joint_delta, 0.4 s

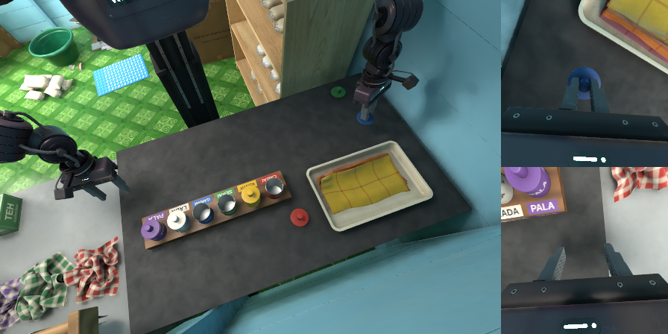R joints 60 87 -104 131 -45 -36 128, 291 -311 112, 20 -3 -98, -14 -99 0, 60. L joints 50 90 -90 102 -38 -14 115, 368 494 87, 23 8 -97, 32 -95 0, 17. Torso joints 815. Base. Camera 654 14 693, -41 10 -91, 40 91 -8

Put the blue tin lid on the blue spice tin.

L502488523599461440501490 B500500500
